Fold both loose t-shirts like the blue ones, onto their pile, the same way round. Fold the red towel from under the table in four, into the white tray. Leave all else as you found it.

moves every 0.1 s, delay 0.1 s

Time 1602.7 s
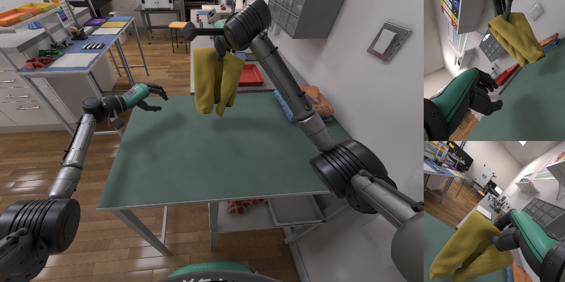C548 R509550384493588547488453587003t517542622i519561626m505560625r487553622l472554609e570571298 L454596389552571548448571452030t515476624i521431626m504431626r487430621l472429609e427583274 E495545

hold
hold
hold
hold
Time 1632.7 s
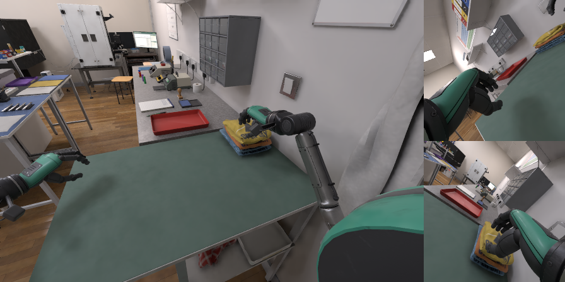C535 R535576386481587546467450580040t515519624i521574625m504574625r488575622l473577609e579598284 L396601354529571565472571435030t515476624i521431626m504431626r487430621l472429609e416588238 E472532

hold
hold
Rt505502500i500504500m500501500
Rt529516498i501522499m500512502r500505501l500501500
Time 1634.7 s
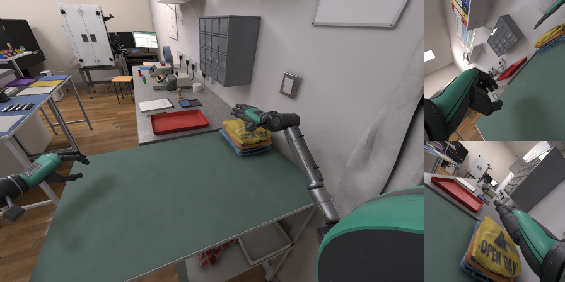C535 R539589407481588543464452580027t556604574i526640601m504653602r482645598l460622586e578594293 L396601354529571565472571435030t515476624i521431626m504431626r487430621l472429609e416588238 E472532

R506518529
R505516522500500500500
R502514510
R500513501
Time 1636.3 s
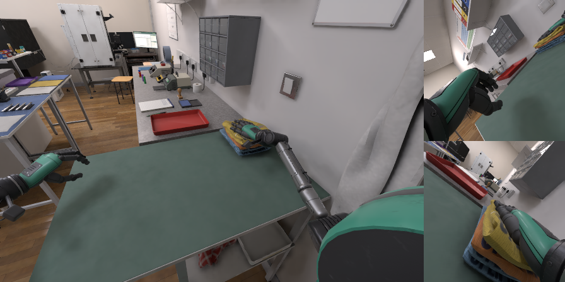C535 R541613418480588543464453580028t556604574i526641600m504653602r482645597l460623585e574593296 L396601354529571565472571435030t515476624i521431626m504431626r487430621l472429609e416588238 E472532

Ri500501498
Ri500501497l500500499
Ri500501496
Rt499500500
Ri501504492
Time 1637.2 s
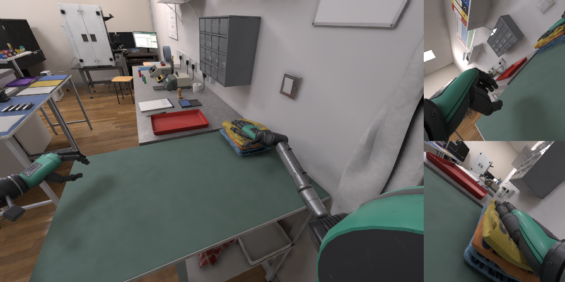C535 R541613418480588543464453580030t555604574i527645595m504653602r482645597l460623585e574593296 L396601354529571565472571435030t515476624i521431626m504431626r487430621l472429609e416588238 E472532

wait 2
Rt501500500
Rt501500500
hold
Rt501500500
Rt499500500
hold
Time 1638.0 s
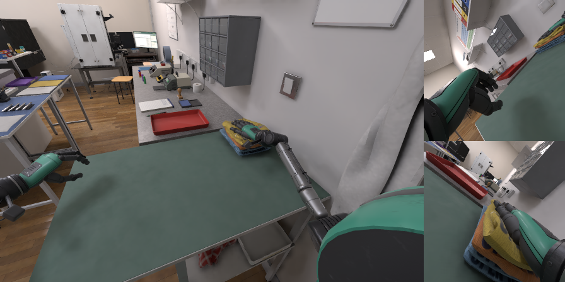C535 R541613418480588543464453580030t557603575i527643597m504653602r482645597l460623585e574593296 L396601354529571565472571435030t515476624i521431626m504431626r487430621l472429609e416588238 E472532

Rt499500500
Rt501500500
R500502500t498501500
R500505500t499501500
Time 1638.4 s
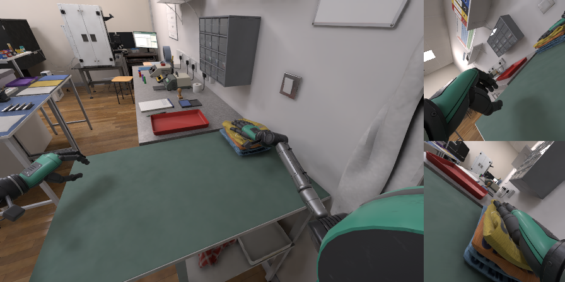C535 R541613418480588543464453580030t557603575i527643597m504653602r482645597l460623585e574593296 L396601354529571565472571435030t515476624i521431626m504431626r487430621l472429609e416588238 E472532

R500508500
R500509500
R500507500t501500500
Re496501500
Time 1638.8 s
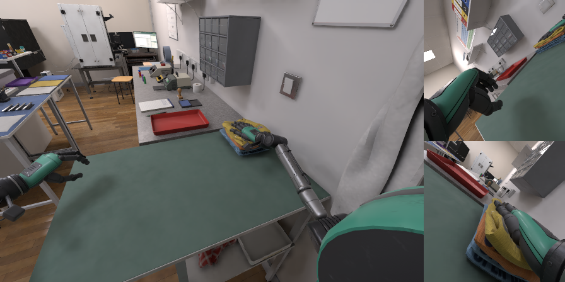C535 R541616418480588543464452580029t556604574i527643597m504653602r482645597l460623585e574593296 L396601354529571565472571435030t515476624i521431626m504431626r487430621l472429609e416588238 E472532

hold
Rr501500500
Rt498501500m501500500
Rt499500500
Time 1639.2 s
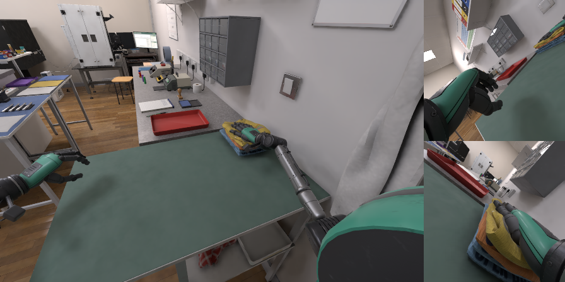C535 R541616418480588543464452580029t557604574i527643597m504653602r482645597l460623585e573594296 L396601354529571565472571435030t515476624i521431626m504431626r487430621l472429609e416587238 E472532

hold
R500500500
R500494500t500499500l500499501
R501487500
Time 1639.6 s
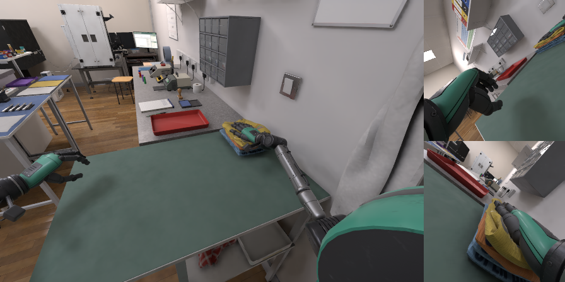C535 R541615418480588543464452580029t555604574i527643597m505653602r483645597l460623585e573594296 L396601354529571565472571435030t515476624i521431626m504431626r487430621l472429609e416588238 E472532

R501483501t499500500
R500482501t499501500
R500482500m499500500l500500499
R502484500t500501500l500501499
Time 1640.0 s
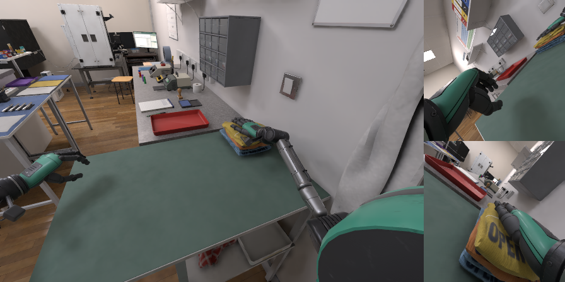C535 R541609418480588543464453580029t555604574i527643597m505653602r483645597l460622586e574593297 L396601354529571565472571435030t515476624i521431626m504431626r487430621l472429609e416588238 E472532

R510486504t501500500
R517489507
R520490508
R520490508
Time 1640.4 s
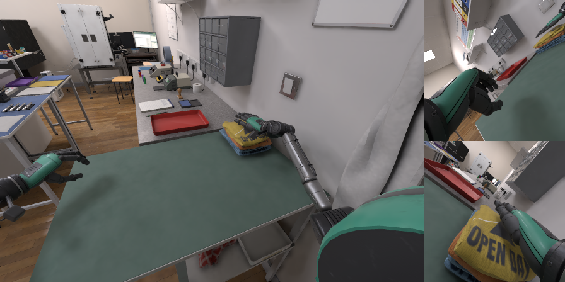C535 R547603420480588543464453580029t555604574i527643597m504653602r483645597l460623585e577589300 L396601354529571565472571435030t515476624i521431626m504431626r487430621l472429609e416587238 E472532

R520490508
R518491507
R510495503
hold
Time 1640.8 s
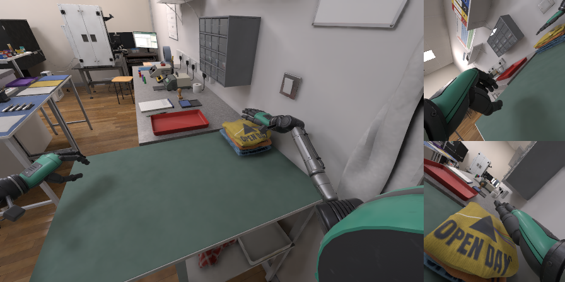C535 R554600423480588543464453580029t555604574i527643597m504653602r483645597l460623585e579586302 L396601354529571565472571435030t515476624i521431626m504431626r487430621l472429609e416587238 E472532

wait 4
R499500500
hold
hold
R502504500500501500500
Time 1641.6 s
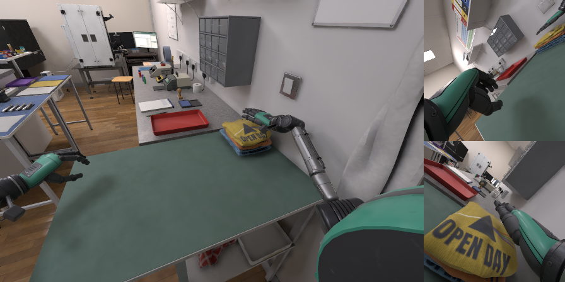C535 R554600423480588543464453580029t555604574i527643597m504653602r483645597l460623585e579586302 L396601354529571565472571435030t515476624i521431626m504431626r487430621l472429609e416587238 E472532

R504509499500502500500
R505512499500503500500
R505512499500503500500
R504511499500503500500
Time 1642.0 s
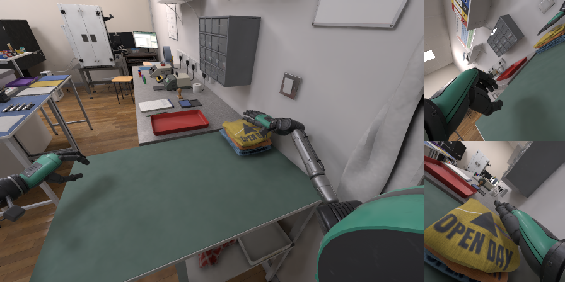C535 R555603423481588544466453581029t555604574i527643597m504653602r483645597l460623585e579587301 L396601354529571565472571435030t515476624i521431626m504431626r487430621l472429609e416587238 E472532

R503510499500503500500
R502511499
R501512500
R501511500
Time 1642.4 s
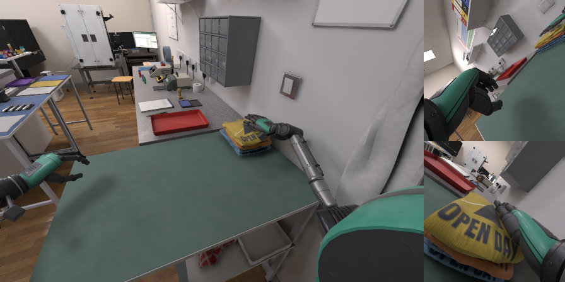C535 R557608423483588544469453583029t555604574i527643597m504653602r483645597l460623585e578589299 L396601354529571565472571435030t515476624i521431626m504431626r487430621l472429609e416587238 E472532

R500511500
R500511499
R500511499
R500511500
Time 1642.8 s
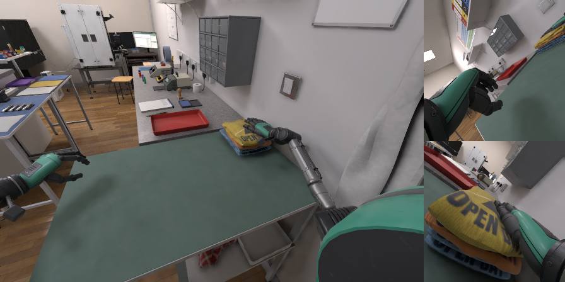C535 R557613423483588544469453583029t555604574i527643597m504653602r483645597l460623585e578589299 L396601354529571565472571435030t515476624i521431626m504431626r487430621l472429609e416587238 E472532

R500511500
R500507500
hold
R500502500
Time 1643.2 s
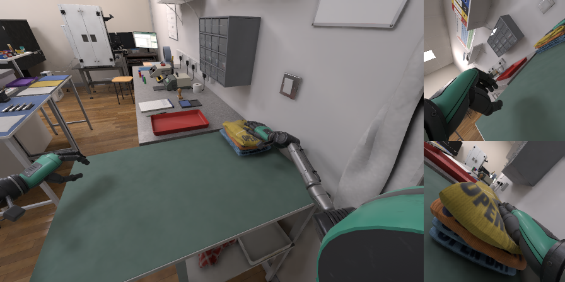C535 R557617423483588544469452582029t555604574i527643597m504653602r483645597l460623585e577590299 L396601354529571565472571435030t515476624i521431626m504431626r487430621l472429609e416588238 E472532

Rt501499501
Rm501500501
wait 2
Rt500499501m500500499
Rt500499502i500501500m500501498
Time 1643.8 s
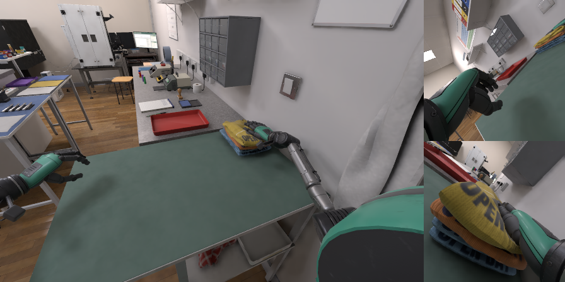C535 R557617423483588544469452582029t556604574i527643597m505654602r483645597l460623585e577590299 L396601354529571565472571435030t515476624i521431626m504431626r487430621l472429609e416588238 E472532

R500499500
R500493500t501499501m500501498
R500488500m500501497
R500486500
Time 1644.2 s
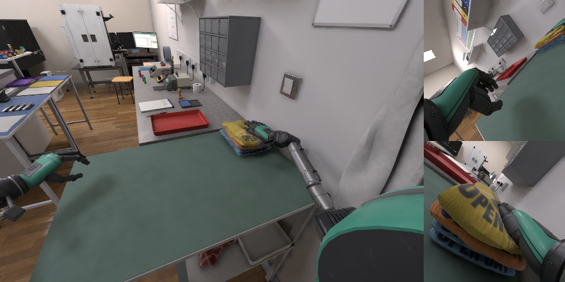C535 R557615423483588544469453582029t555604575i527644596m505652604r483645597l460623585e577590299 L396601354529571565472571435030t515476624i521431626m504431626r487430621l472429609e416588238 E472532

R500485500
R500485500m500503497
R500485500t500501499i500500499
R500484500
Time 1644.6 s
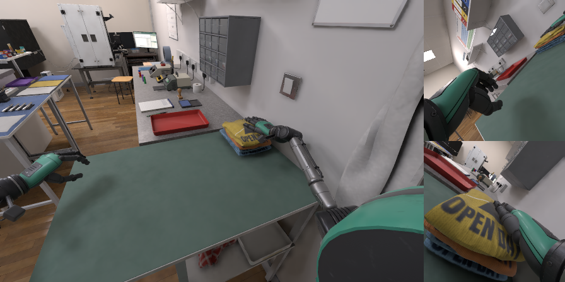C535 R557609422483588544469453583030t556603575i527644597m505652604r483645597l460623585e578589299 L396601354529571565472571435030t515476624i521431626m504431626r487430621l472429609e416588238 E472532

R496484496i500499500m500502498
R489484490m500500499
R484485485500499500500t501500500i500500501m500501499e498508492
R483484483
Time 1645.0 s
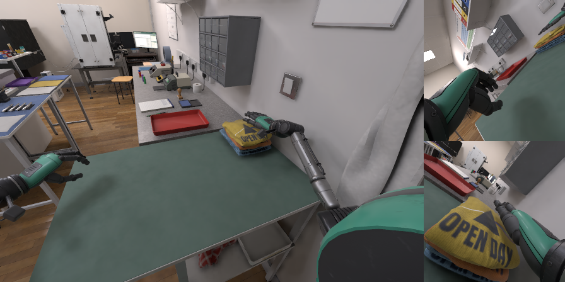C535 R555603420483588544469453583029t556604574i527643597m505654602r483645597l460623585e579589298 L396601354529571565472571435030t515476624i521431626m504431626r487430621l472429609e416587238 E472532

R483484483500498500500t499500500m500502498
R483484483t497501500m500501498
R483484483t496501500
R483485483500499500500t499500500i500500499m500499501
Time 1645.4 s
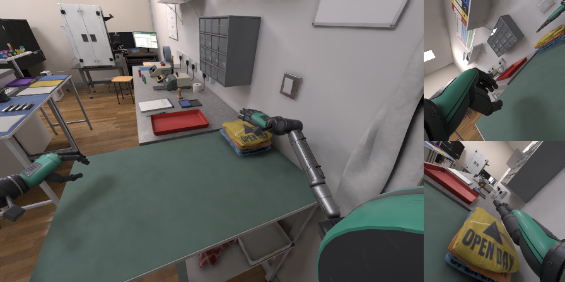C535 R546595412482588544467452582030t555604574i527644597m505655601r483645597l460623585e579593294 L396601354529571565472571435030t515476624i521431626m504431626r487430621l472429609e416587238 E472532

R480486481
R475489475499499500500
R472492471
R471492470
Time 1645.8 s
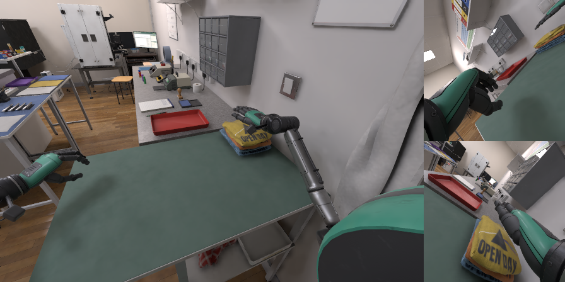C535 R537589402482588544467453582030t555604574i527643596m505654602r483645597l460623585e577596289 L396601354529571565472571435030t515476624i521431626m504431626r487430621l472429609e416587238 E472532

R471492470i500500501
R471492470
R471493470
R471492470e486509489
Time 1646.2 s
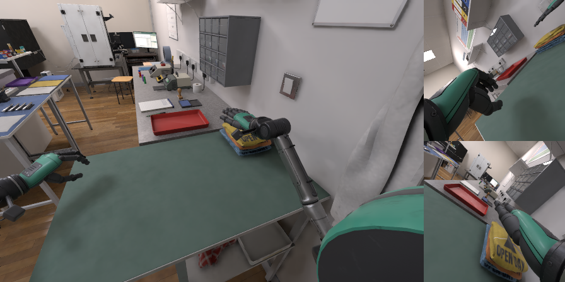C535 R524586389482588544467453582030t555604574i527644597m505654602r483645597l460623585e573600284 L396601354529571565472571435030t515476624i521431626m504431626r487430621l472429609e416587238 E472532

R471492470
R471492470i500500499
R471493470
R471492470
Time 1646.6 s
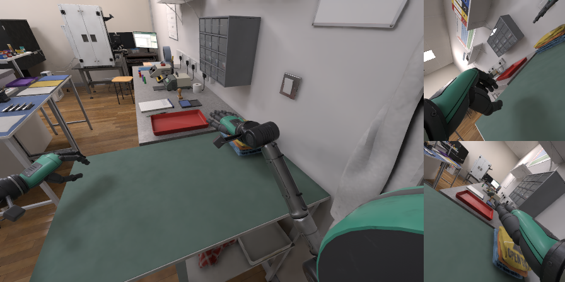C535 R511583376482588543466453582030t555604574i527643597m505654602r483645597l460623585e567604280 L396601354529571565472571435030t515476624i521431626m504431626r487430621l472429609e416587238 E472532

R478494477
R490497490
R498499498i500500501
hold
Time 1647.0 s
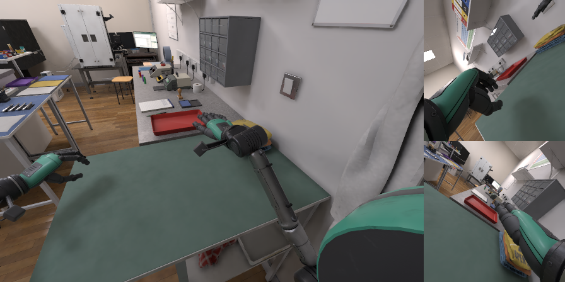C535 R504581368482588544466453582030t556604574i527644596m505654602r483645597l460623585e564605279 L396601354529571565472571435030t515476624i521431626m504431626r487430621l472429609e416588238 E472532

hold
Rt503498501i500498502
Rt519481511i498490510m499493506r500498503l500499501
Rt521453530i497482516m499479516r501489511l502497504
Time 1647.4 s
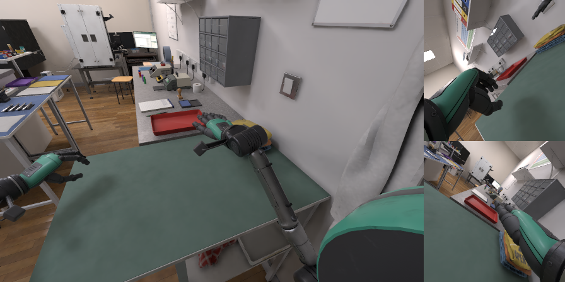C535 R504581368482588543466453582030t556603574i527643598m505654602r483645597l460623585e564605279 L396601354529571565472571435030t515476624i521431626m504431626r487430621l472429609e416587238 E472532

Rt500425543i495469522m499464520r503482515l505493508
Rt457411539i496476516m500470514r504474518l509487513
Rt445430521m500478508r503480512l509485513
Rt457463506i499491504m500486503r502484507l506490508
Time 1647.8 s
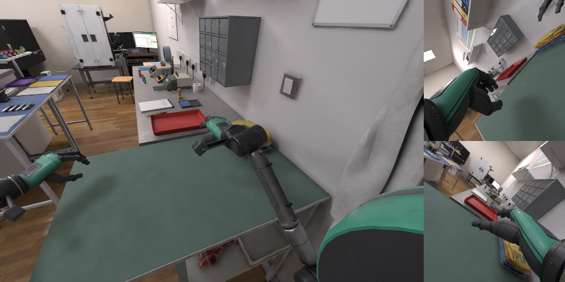C535 R504581368482588543466453582072t562530619i522615620m504620622r486626613l466616593e564605279 L396601354529571565472571435030t515476624i521431626m504431626r487430621l472429609e416587238 E472532

Rt481481497r501489504l503494504
Rm500496500r500493502
Rt494495498r500496501 B496501497
B484504489
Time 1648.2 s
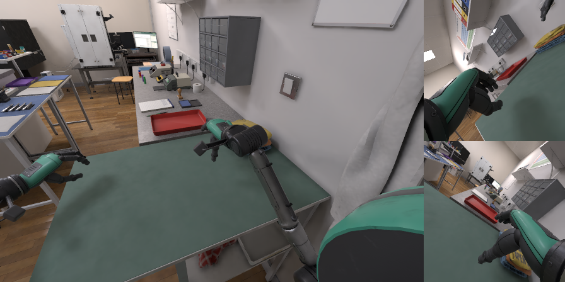C535 R504581368482588543466453582096t520488623i521606624m504606625r487608621l472604602e564605278 L396601354529571565472571435030t515476624i521431626m504431626r487430621l472429609e416587237 E472532

Rl500499501 B468509479
B458512472
Rl500501500 B457512471
Rl500501500 B464510476
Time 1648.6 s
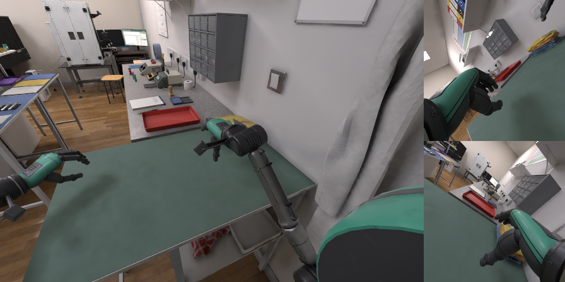C535 R504581368482588543466453582096t515488623i521606624m504606625r487607621l472604603e565605276 L396601354529571565472571435030t515476624i521431626m504431626r487430621l472429609e417587237 E472532

R498502504500500500500 B479506486
hold
hold
hold
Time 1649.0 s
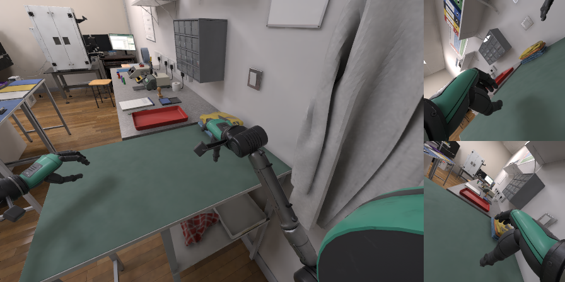C535 R504581368482588544466453581096t515488623i521606624m504606625r487607621l472604602e564605280 L396601354528571565472571435030t515476624i521431626m504431626r487430621l472429609e416588239 E472532

hold
hold
hold
hold
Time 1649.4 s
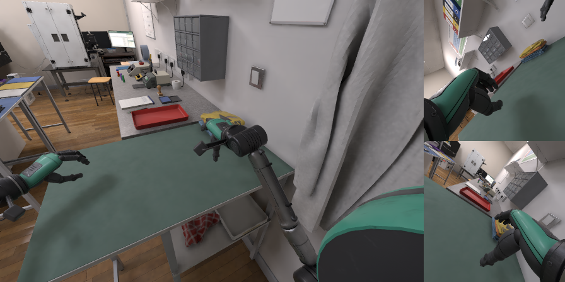C535 R504581368482588543466453582096t515488623i521606624m504606625r487607621l472605602e564605279 L396601354529571565472571435030t515476624i521431626m504431626r487430621l472429609e416587238 E472532

hold
hold
hold
hold
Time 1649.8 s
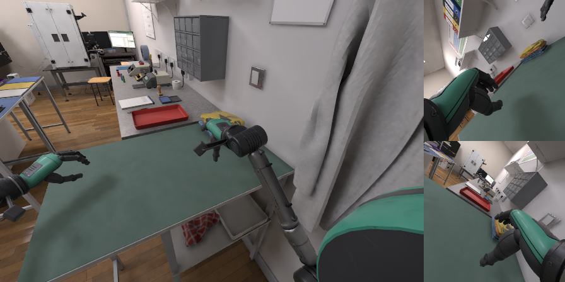C535 R504581368482588543466453582096t515488623i521606624m504606625r487607621l472605602e564605278 L396601354529571565472571435030t515476624i521431626m504431626r487430621l472429609e416587237 E472532

R500496499 L500496499
R500489500e500490499 L500489500e506491504
R500481500e500481498 L500481500e510480506
R501476500e500476497 L501475500e509474506
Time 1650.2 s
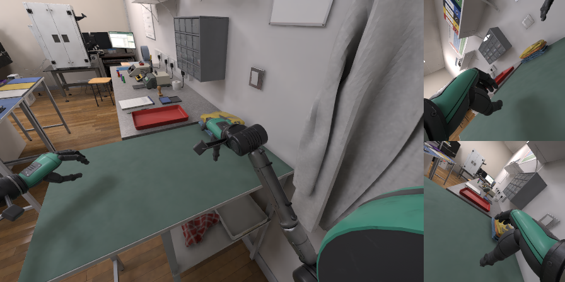C535 R504580368482588543466453582096t515488623i521606624m504606625r487607621l472605602e563605280 L396600354529571565472571435030t515476624i521431626m504431626r487430621l472429609e417588239 E472532

R501479499e500478497 L501479499e508475505
R500484499e501480495 L500484500e507477505
R499492500e501487496 L500493500e506485504
hold
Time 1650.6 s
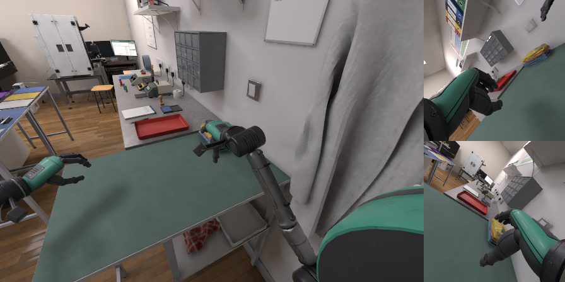C533 R502581371482588544466453581096t515488623i521606624m504606625r487607621l472605602e562605281 L395601357529570565472571435030t515476624i521431626m504431626r487430621l472429609e419587244 E472532

hold
R500500500
hold
L500499500
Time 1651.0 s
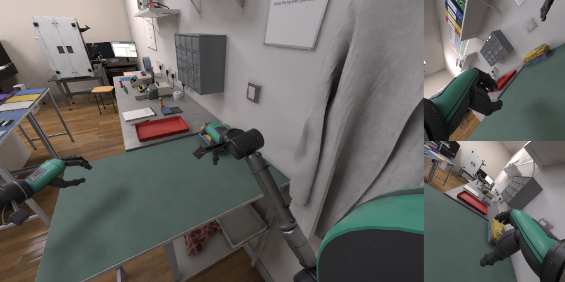C533 R502582371482588543466453582096t515488623i521606624m504606625r487607621l472605602e562605281 L395602357529571565472571435030t515476624i521431626m504431626r487430621l472429609e420587244 E472532

R500499500
hold
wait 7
R503510491497499498500t500509501i500493501m500496500r500496500l500498501 L503489492499500501500t500503500i500498500m500497500r500498500l500497500e496507488
R506521482494498497500t500515501i500488501m500491500r500491500l500494504 L507479484498500501500i500497500r500497500e494512478
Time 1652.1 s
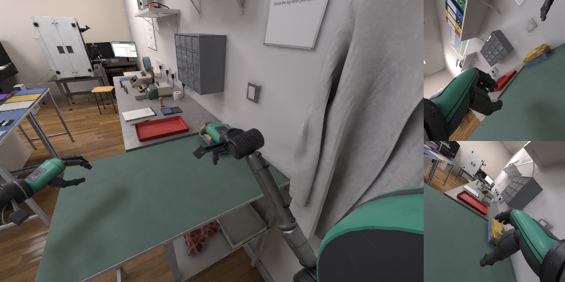C533 R502582371482588543466453582096t515488623i521606624m504606625r487607621l472605602e562605281 L395602357529571565472571435030t515476624i521431626m504431626r487430621l472429609e420587244 E472532

R508524479493497497500t500517501i500486501m500488500r500488500l501492504 L510475480e495512477
R508523479492497497500t500514500i500488500m500488500r500488500 L510475480498500500500e497509481
R508524479492498496500t500513500i500488500m500488500r500488500l500495503 L509476481498500501500
R507525480492498496500t500506500i500489500m500488500r500488500l500493503 L509476482498501501500
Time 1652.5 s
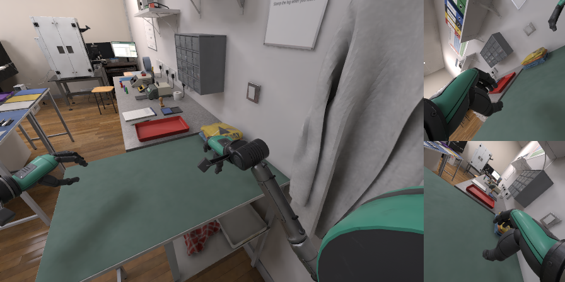C533 R505592363484593534461463584071t515506624i521590626m504594625r488594621l472597606e567606274 L398593349527573563471568433035t515478624i521428626m504428626r487427622l472426609e418592235 E472532

R506525481492497496500t500505500i500495500m500489500r500490500l500490503 L509476482498501501500
R507524480493497496500i500497500m500495500r500495500l500490501 L508476481498500500500
R507524479493497496500t500501500m500501500r500497500l500495500 L508476481498500500500
R508524479492498497500t500506500i500496500m500500499l500497499 L509476481498501501500
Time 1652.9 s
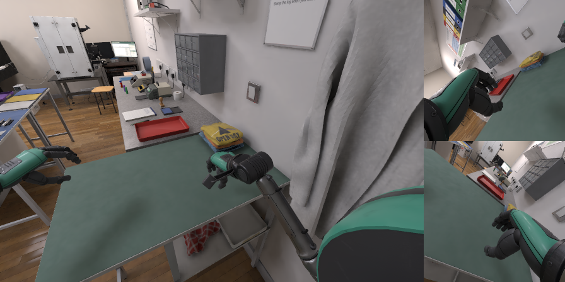C533 R509603353489597522456475586052t515514624i521581625m504581625r488581621l473585610e572607266 L402582341526575560470566431035t515478624i521428626m504428626r487427622l472426609e416594228 E472532

R509520480494499497500t500501500i500499500m500499500l500501499 L509475482497500501500
R510515479496500498500t500505500i500497500m500497500l500499500 L508475482497499501500
R511513479496500498500t500497500i500501500 L508474482497499501500
R512514478496500498500 L508473482497499501500
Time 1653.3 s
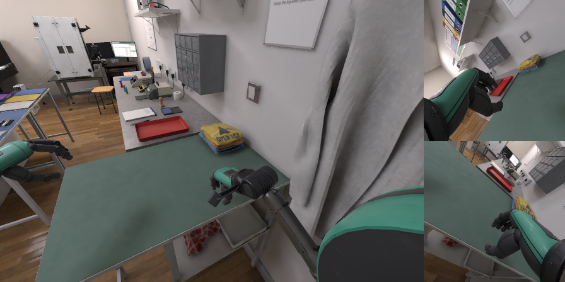C533 R513612344493599514453485587047t515517624i521578626m504581625r488580622l473583609e576606258 L406572333525578558469563428035t515478624i521428626m504428626r487427622l472426609e413593224 E472532

R512514478496500498500 L508473482497499501500
R511514478496500498500 L508474482496499501500
R511514479496500498500 L508474483496500501500
R510515480 L508474483497500501500
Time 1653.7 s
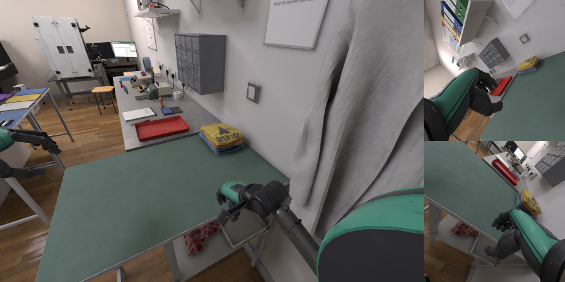C533 R518619333496600507453492588050t515514624i521579625m504579625r488580621l473582609e582603245 L410559324522582554470558424035t515478624i521428626m504428626r487427622l472426609e407590222 E472532

R503523485501498501500 L508474484498500501500
R495531490505497503500 L508473486498500501500
R492536492507497503500 L507473487
R491536492507497504500 L507474487499500501500
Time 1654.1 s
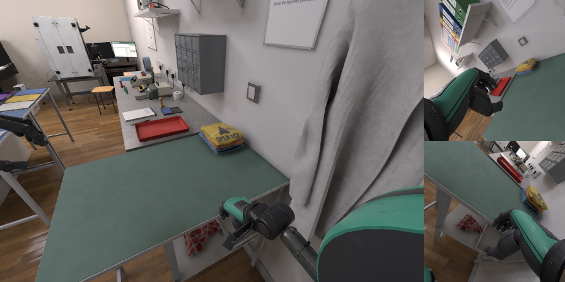C533 R519629328495599509451489587050t515514624i521579625m504579625r488580621l473582609e585599237 L413549318521583551469555423035t515478624i521428626m504428626r487427622l472426609e404586223 E472532

R491536492507497505500 L506474487498500501500
R492534493507497504500 L506475488e493487510
R495521495505498502500 L504484493
hold
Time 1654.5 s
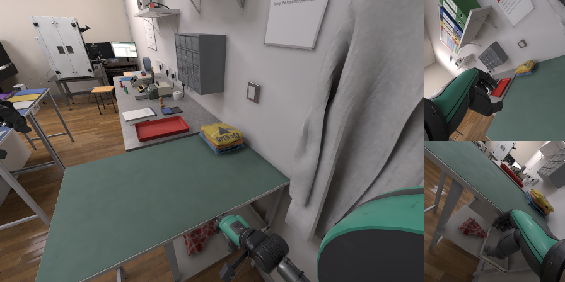C533 R515644325488597519448477583050t515514624i521579625m504579625r488580621l473582609e585596229 L416537312520585549468553421035t515478624i521428626m504428626r487427622l472426609e400580226 E472532

hold
hold
L500500500
hold
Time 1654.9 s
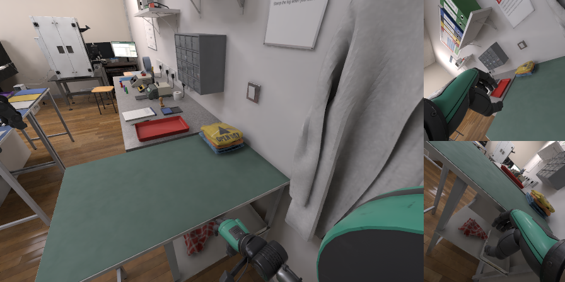C533 R515646324488597521448476582050t515514624i521579625m504579625r488580621l473582609e585596227 L416536311520585549468553421035t515478624i521428626m504428626r487427622l472426609e400580227 E472532

R500499501 L501499499
hold
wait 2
R500501500 L500501500
R500505500e500505500 L500505500e496503497
